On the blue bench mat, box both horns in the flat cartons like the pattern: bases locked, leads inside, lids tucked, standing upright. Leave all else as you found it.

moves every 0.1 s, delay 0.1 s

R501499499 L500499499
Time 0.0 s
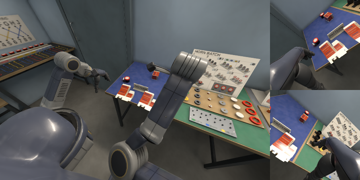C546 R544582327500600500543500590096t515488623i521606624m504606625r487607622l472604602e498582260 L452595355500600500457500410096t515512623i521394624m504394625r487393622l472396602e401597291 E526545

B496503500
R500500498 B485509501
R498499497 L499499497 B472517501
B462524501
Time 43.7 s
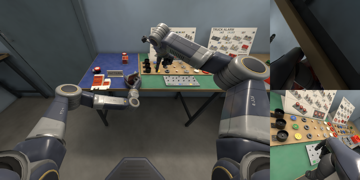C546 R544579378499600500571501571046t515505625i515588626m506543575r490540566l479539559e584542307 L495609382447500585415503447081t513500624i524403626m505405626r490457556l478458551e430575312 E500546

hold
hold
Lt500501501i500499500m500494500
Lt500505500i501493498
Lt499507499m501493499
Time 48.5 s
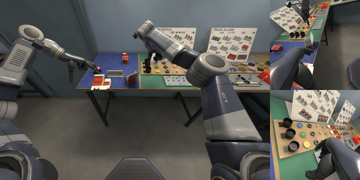C546 R534580393500600499574500567046t515505625i515588626m506543575r490540566l479539560e562543313 L435574346521593469415501447096t511522619i522383619m504380623r490457556l478458551e388562284 E500546

hold
L500500500
Lm500501500
L501499499t501498501i497503502m500519502
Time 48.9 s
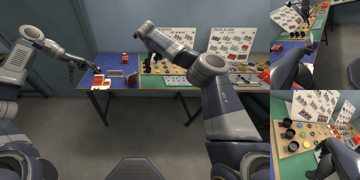C546 R534580393500600499574500567046t515505625i515588626m506543575r490540566l479539560e562543313 L435575346520593469415501447096t511522619i522383619m504380623r490457556l478458551e388563284 E500546

Lt503495502i495507503m500554492r500501502l501501501
Lt504492504i494510504m501568468r500501504l500500503
Lt503492503i495508503m502553454r500502505l501503505
Lr500501504l500501504
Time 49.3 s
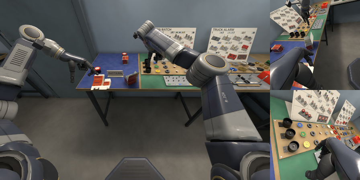C546 R534580393500600499574501567046t515505625i515588626m506543575r490540566l479539559e562543313 L435574346520593469415501447083t514516621i517393623m505444605r490458559l478459553e388562284 E500546

Lr500503504
Lm501502493r500502504l500500502
Lm501501495r500501503
Ll500500502 B502501503
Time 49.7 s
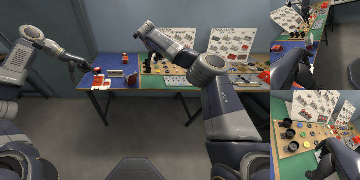C546 R534580393500600499574501567046t515505625i515588626m506543575r490540566l479539560e562543313 L435574346520593469415501447071t515512623i515395624m506457577r490461564l478460557e388562284 E500546

Lm500500498r500499501l500500502 B506503513
Lr500499501 B513506528
B519509542
B525512552
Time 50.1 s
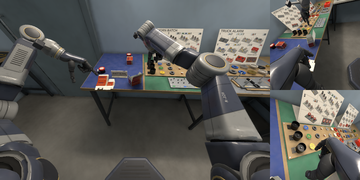C546 R533579393499600500574501567046t515505625i515588626m506543575r490540566l479539560e563543312 L435574347520593469415500447072t515512623i515395624m506457575r490460565l478460559e389563286 E500546

R499500500 Ll501501501 B529514561
B531515568
B532516571
L500499497500500500500 B533516570
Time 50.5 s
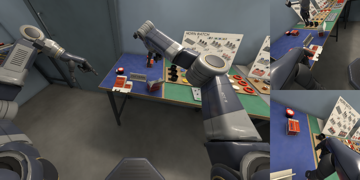C546 R533580393500600499574501567046t515505625i515588626m506543575r490540566l479539560e565543309 L435575347520593468415500447072t515512623i515395624m506457575r490460566l479461560e391562285 E500546

L500499498 B531516567
B528514561
B524512552
B519509541
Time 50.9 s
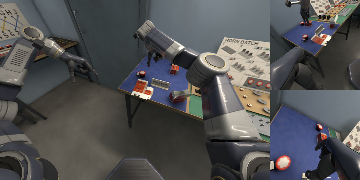C546 R534580393500600499574501567046t515505625i515588626m506543575r490540566l479539559e565543310 L435575346520593468415501447072t515512623i515395624m506457575r490460566l479461560e391562284 E500546

B513506528
B506503514
hold
hold
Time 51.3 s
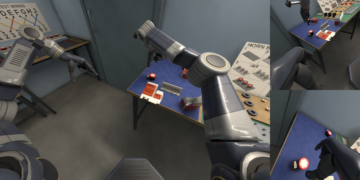C546 R534580393500600499574500567046t515505625i515588626m506543575r490540566l479539559e563543313 L436575346520593468415501447072t515512623i515395624m506457575r490460566l479461560e389562283 E500546

hold
hold
R500500500 L500500500
hold
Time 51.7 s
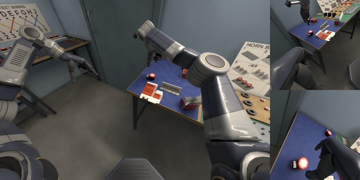C546 R534580393500600499574501567046t515505625i515588626m506543575r490540566l479539560e562543313 L435574346520593468415500447072t515512623i515395624m506457575r490460566l479461560e388562284 E500546

R502500498
R502504498
R502511498
R503519498
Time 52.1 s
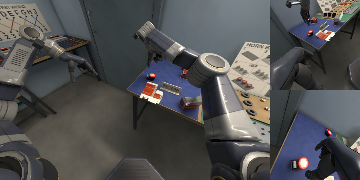C546 R534581393500600500574500567046t515505625i515588626m506543575r490540566l479539560e562543313 L435574346520593468415500447072t515512623i515395624m506457575r490460566l479461560e388562284 E500546

R504524498
R504525499501501500500
R503524498
R502518498
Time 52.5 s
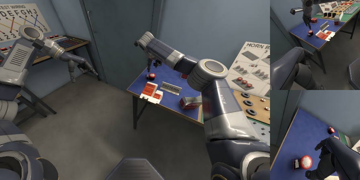C546 R535592393500600500575500567046t515505625i515588626m506543575r490540566l479539559e565548314 L435574346520593468415500447072t515512623i515395624m506457575r490460566l479461560e388562284 E500546

R502510499
R502504499
hold
hold
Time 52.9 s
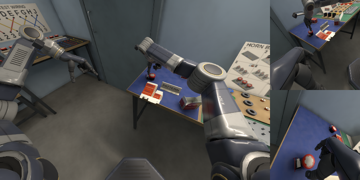C546 R535596393500600500575500567046t515505625i515588626m506543575r490540566l479539560e567552314 L435574346520593468415500447072t515512623i515395624m506457575r490460566l479461560e388562284 E500546

hold
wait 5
R502506498
R502513498e499504502
R501515498
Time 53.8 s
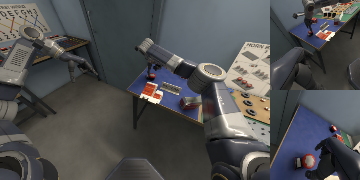C546 R536597393500600500575500567046t515505625i515588626m506543575r490540566l479539559e567552314 L435574346520593468415500447072t515512623i515395624m506457575r490460566l479461560e388562284 E500546

R501513498500500499500
R502512498
R501509499
R501505499
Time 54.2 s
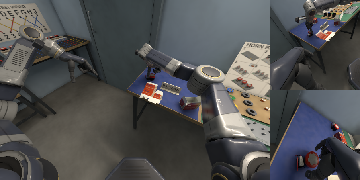C546 R536603392501600500575499567046t515505625i515588626m506543575r490540566l479539560e568554314 L435574346520593468415500447072t515512623i515395624m506457575r490460566l479461560e388562284 E500546

hold
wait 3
Rt500504500i500497500
Rt500511500i500490500
Rt500511500i500490500
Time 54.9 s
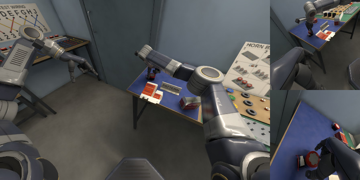C546 R536605392501600500575499567045t515506625i515587626m506543575r490540566l479539559e568555314 L435574346520593468415500447072t515512623i515395624m506457575r490460566l479461560e388562284 E500546

Rt500510500i500490500
Rt500509500i500489500
Rt500498500i500498500
Rt500502499i500495499m500500499r500500499
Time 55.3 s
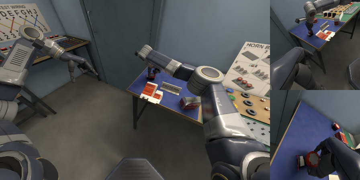C546 R536605392501600500575499567029t515516625i515577626m506543575r490540566l479539560e568555314 L435574346520593468415500447072t515512623i515395624m506457575r490460566l479461560e388562284 E500546

Rt501507499i501491498m500500497r500500497l501500497
R500498499t501511498i501489498
R501494499m500500497r500500497
R501487499t501514498i501489498m500500497r500500497l501500497
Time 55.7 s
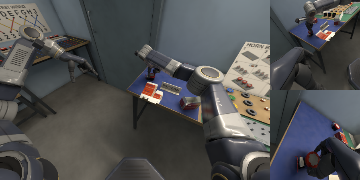C546 R536604392501600500575499567029t515515624i515575625m506543572r490540564l479539557e567555314 L435574346520593468415500447072t515512623i515395624m506457575r490460566l479461560e388562284 E500546

R501475499i501488498m500500497r500500497
R500465498499499501500m500500497r500500497
R497463496498495503500m500500497r500500497l500500498e500482497
R493465495498489504500e504480496
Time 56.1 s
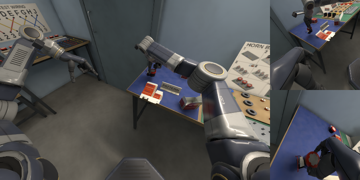C546 R535593392500600499573501568029t515516624i515575625m506544568r490540560l479539554e567551314 L435574346520593468415500447072t515512623i515395624m506457575r490460566l479461560e388562284 E500546

R489467493498482504500t500512499m500500497r500501497l500501498e508485496
R485470491497478503500e508491496
R482475490497476502500m500500497l500501499e505492497
R478481488497476500500e502493497
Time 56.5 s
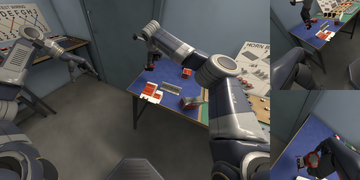C546 R529579389496600494551507586029t515515624i515575625m506544565r491540558l479540552e570544312 L435574346520593468415500447072t515512623i515395624m506457575r490460566l479461560e388562284 E500546

R474487486498476498500t501513498m500501498r499501499l500501499
R472493485498477497500
R477497487498482496500
R485498491499488495500t501512498r500502499
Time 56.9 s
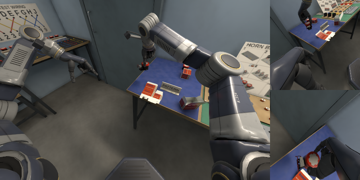C546 R518574383502599490519509598029t515516624i515575625m506545563r490541557l478541551e570542312 L435574346520593468415500447072t515512623i515395624m506457575r490460566l479461560e388562284 E500546

R493499495500494497500
R499499498
hold
hold
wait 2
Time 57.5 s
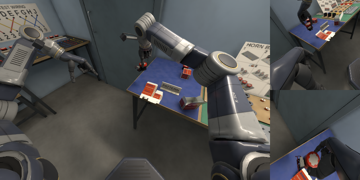C546 R515574382507599490511509599029t515516624i515575625m506545563r490543556l478541551e568541312 L435574346520593468415500447072t515512623i515395624m506457575r490460566l479461560e388562284 E500546

B499499497
B497495487
B494489472
R504499498 B491483458
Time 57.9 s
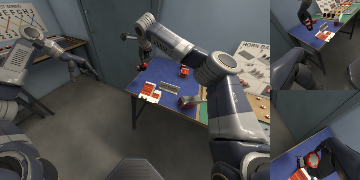C546 R515574382507599490511509599029t515516624i515575625m506545563r490543556l478541551e567541313 L436575346521593468415501447072t515512623i515395624m506457575r490460566l479461560e388562283 E500546

B488478447
B486475439
B484473433
B483472429
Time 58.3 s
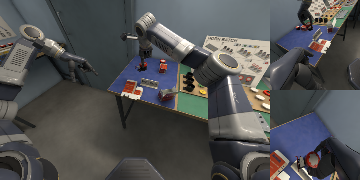C546 R515574382507599490511509599029t515516624i515575625m506545563r490543556l478541551e568541312 L436574346520593468415500447072t515512623i515395624m506457575r490460566l479461560e388562284 E500546

B483472428
B484473431
B486475438
B488478447
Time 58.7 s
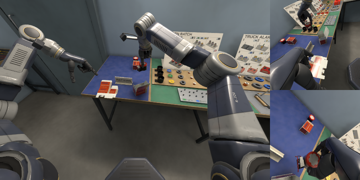C546 R515574382507599490511509599029t515516624i515575625m506545563r490543556l478541551e564541314 L435574346520593468415500447072t515512623i515395624m506457575r490460566l479461560e385562282 E500546

B490483458
B493489471
B497494485
hold
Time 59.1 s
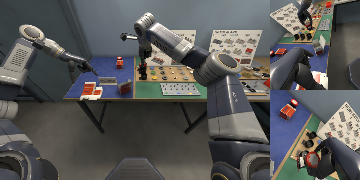C546 R515574382506599490511509599029t515516624i515575625m506545563r490543556l478541551e567541312 L435574346520593468415500447072t515512623i515395624m506457575r490460566l479461560e387562284 E500546

hold
hold
hold
hold
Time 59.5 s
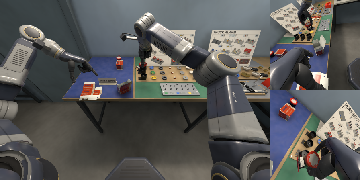C546 R515574382507599490511509599029t515516624i515575625m506545563r490543556l478541551e568541312 L435575346520593468415500447072t515512623i515395624m506457575r490460566l479461560e389562284 E500546

hold
hold
hold
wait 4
R490500493
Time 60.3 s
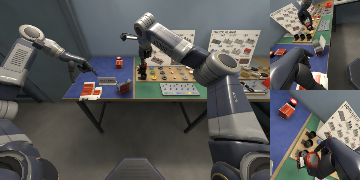C546 R515574382507599490511509599029t515516624i515575625m506545563r490543556l478541551e568541312 L435574346520593468415500447072t515512623i515395624m506457575r490460566l479461560e388562284 E500546

R477500487
R464500480500501501500
R455500476
R451500474e466497501
